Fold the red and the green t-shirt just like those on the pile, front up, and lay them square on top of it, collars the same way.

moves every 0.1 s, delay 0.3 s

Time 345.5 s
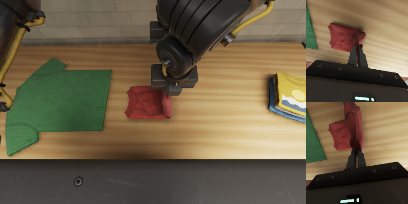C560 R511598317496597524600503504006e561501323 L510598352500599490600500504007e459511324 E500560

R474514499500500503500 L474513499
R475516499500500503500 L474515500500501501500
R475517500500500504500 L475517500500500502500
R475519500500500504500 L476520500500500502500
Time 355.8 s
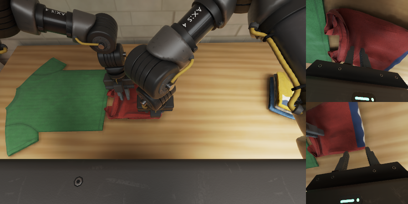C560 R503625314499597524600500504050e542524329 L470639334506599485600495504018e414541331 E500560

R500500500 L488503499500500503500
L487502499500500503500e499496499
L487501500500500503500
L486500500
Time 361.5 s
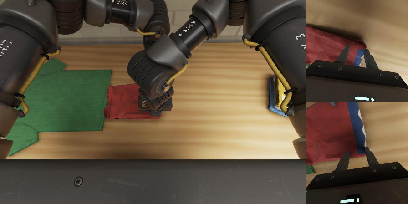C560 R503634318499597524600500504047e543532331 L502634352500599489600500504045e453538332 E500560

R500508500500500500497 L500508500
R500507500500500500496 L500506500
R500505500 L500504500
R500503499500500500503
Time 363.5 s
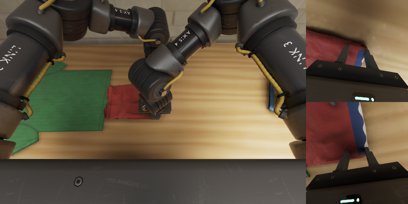C560 R503640318499597524600500504046e542537332 L502640352500599490600500504045e453542332 E500560

hold
hold
R500501500 L500502500
hold
L500502500
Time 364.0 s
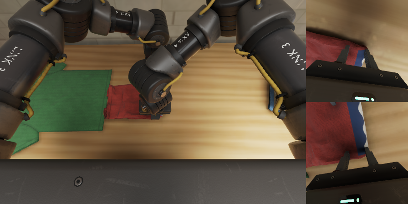C560 R503641318499597524600500504046e542538332 L502641352500599490600500504045e454543333 E500560

hold
hold
R500501500
R500502500
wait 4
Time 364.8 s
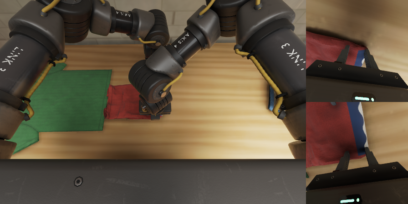C560 R503641318499597524600500504046e542538332 L502641352500599490600500504045e454543333 E500560

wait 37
R500501501500500500495 L499501500500500500495
R499501501
R498501500 L498501500
R497501500 L497501500500500500495
R497501500500500500495 L496501500500500500495
R497500500 L497501500500500500495
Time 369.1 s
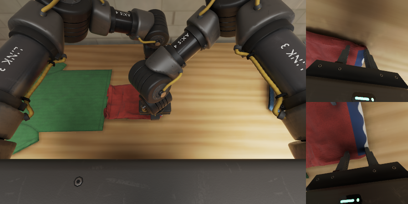C560 R503641318499597524600500504041e542538332 L502641352500599490600500504040e453543333 E500560

R497500500500500500495 L497501500500500500495
R497500500 L497500500500500500495
R497501500500500501495 L497500500500500500495
R497501500 L497501500500500500495
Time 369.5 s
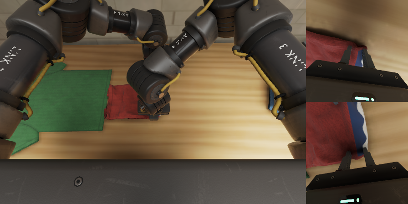C560 R502641318499597524600500504032e541538332 L500641352501599490600500504031e452543333 E500560

R498501500500500500495 L498501500500500500495
R497500500 L498501500500500500495
R497500500500500500495 L497500500500500500495
R497500500 L496501500500500500495
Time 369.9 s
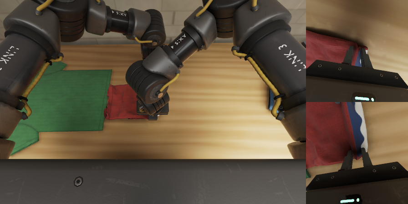C560 R501641318499597525600500504022e540539332 L499641352501599490600500504021e451543333 E500560

R498501500500500500495 L497501500500500500495
R498501500 L498501500500500500496
R499501500500500500496 L499500500500500500496
hold
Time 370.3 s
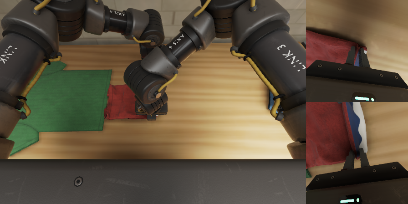C560 R500641318499597525600500504013e539539331 L498641352501599490600500504012e450543333 E500560

R500501500500500500497 L500501500500500500497
hold
hold
hold
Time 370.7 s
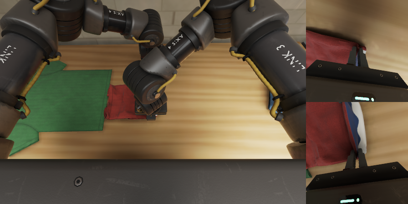C560 R499641318499597525600500504008e539539331 L498641352501599490600500504006e449543333 E500560

R500501500499500500497
R500501500499500500504 L500501501500500500504
hold
L500501500
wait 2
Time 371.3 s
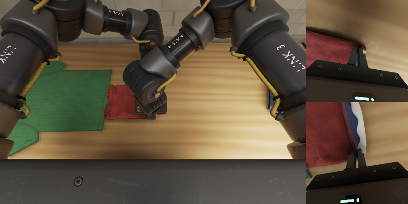C560 R499641318499597524600500504007e539539331 L498641352501599489600500504006e449543333 E500560

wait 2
R500500500 L500500500
R499499500e498495499 L500498500
R499496500 L499496501
R499493500 L499494500
R499490499 L499491500
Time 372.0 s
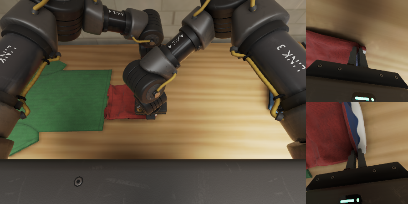C560 R499641318499597524600500504007e539538331 L498641351501599489600500504006e449543333 E500560

R499488500 L499487500
R498485500 L498484500
R497482500 L497482500
R496479499 L496480500
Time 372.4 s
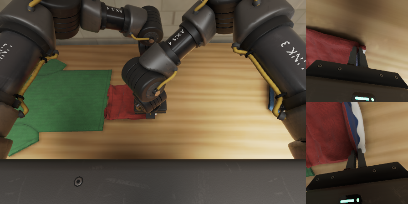C560 R499637318499597524600500504007e539535331 L498637351501599490600500504006e448540333 E500560

R496478499 L496478500
R496477500 L496477500
R496476500 L496476499
R496477500 L495476499
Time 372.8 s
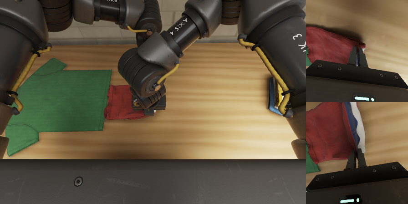C560 R497629318499597524600500504007e539528329 L496630352501599490600500504006e446535333 E500560

R494477499 L494476500
R493477500 L493477500e494481496
R492477500 L493477500
R492476500 L492477499
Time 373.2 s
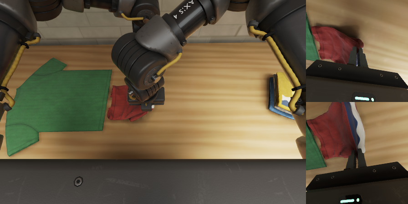C560 R495620318499597524600500504007e540521328 L494620351501599490600500504006e443528332 E500560

R493476499 L492477499
R493476500e500479491 L493476500
R494477500e499474488 L494476500
R496477500e500470485 L496476500e499479492
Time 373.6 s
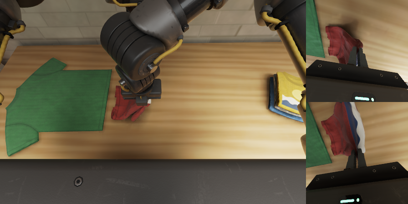C560 R492610318499597524600500504007e540513325 L491611351501599490600500504006e439521330 E500560

R497477499e502474486 L497477499e501475491
R499476499 L499477499
R500476500 L499476500
R500476500 L500476501
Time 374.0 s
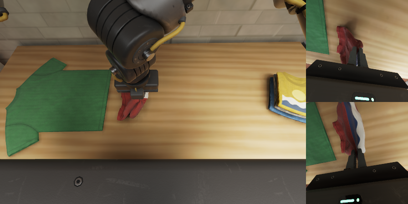C560 R491601318499597524600500504007e540503320 L489601351501599490600500504006e438513327 E500560

R500476500 L500476501
R500476500 L500477500
R500477500 L500477499e505480489
R500478500 L500478499e505477487
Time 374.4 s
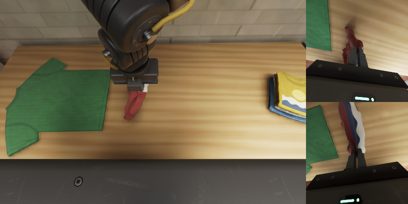C560 R490591318499597524600500504007e543496317 L489591351501599489600500504006e438506324 E500560

R500481500 L500480500
R500483499 L500483500
R500486500 L500486500
R500488500 L500488500
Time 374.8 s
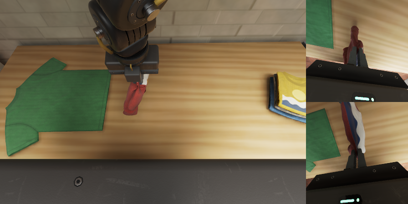C560 R490582318499597524600500504007e546491314 L489583351501599490600500504006e440498320 E500560

R500491500 L500491500
R500494500 L500494500
R500496500 L500496500
hold
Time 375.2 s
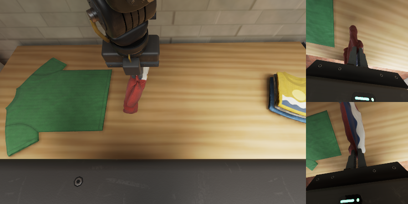C560 R490578318499597524600500504007e548488312 L489578351501599490600499504006e440496318 E500560

hold
hold
hold
hold
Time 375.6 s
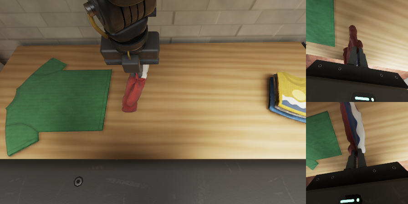C560 R490577318499597524600500504007e548488311 L489577351501599490600500504006e441495318 E500560

hold
hold
hold
hold
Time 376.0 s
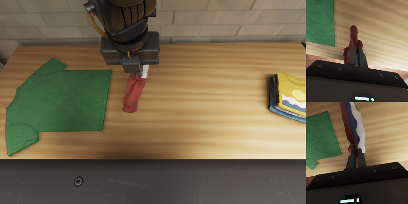C560 R490577318499597524600500504007e548488311 L489577351501599490600500504006e441495318 E500560

hold
hold
hold
hold
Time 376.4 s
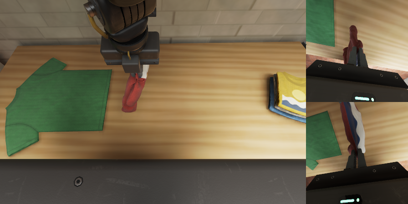C560 R490577318499597524600500504007e548488311 L489577351501599489600500504006e441495318 E500560

hold
hold
hold
R500500500500499500500
